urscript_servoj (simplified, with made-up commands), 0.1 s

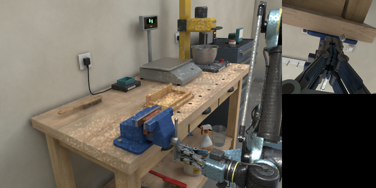R joints -142 27 151 -91 97 90, 6 508 0, 71 71 1, -71 71 1, 0. Camera -641 702 459, 93 -10 -34, -13 -99 -5
servoj([-2.4856, 0.4787, 2.6410, -1.5939, 1.7006, 1.5647])
rq_move(255)

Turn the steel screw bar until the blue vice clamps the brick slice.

servoj([-2.4719, 0.5115, 2.5522, -1.5819, 1.6860, 1.5650])
rq_move(252)
